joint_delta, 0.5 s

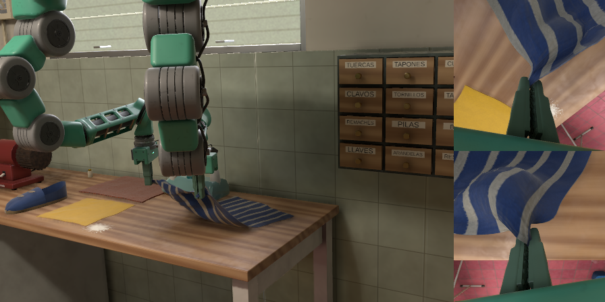R joints -39 -35 55 78 138 120 157, 302 0 114, 3 1 -100, 35 -94 0, 3. L joints 2 -51 64 82 142 115 78, 333 249 114, 3 0 -100, -88 -47 -3, 3. Torso joints 507. Base. Camera -844 -1056 579, 76 62 -20, 63 -78 -5

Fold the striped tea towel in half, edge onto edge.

R422320595720353618481498 L506395571671469568412503 T499 B500500500
